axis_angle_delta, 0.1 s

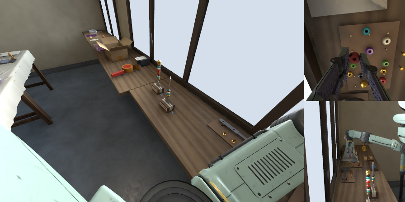R 478 -555 873, 0 0 -100, -81 58 0, 22. Base. Camera 228 40 1337, 64 36 -68, 49 -87 0

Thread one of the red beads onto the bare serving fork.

position: 1.7 4.9 3.2; rotation: 0.01 0.11 -0.99 4.1; gripper: 1.4
base: 0.0 0.0 0.0
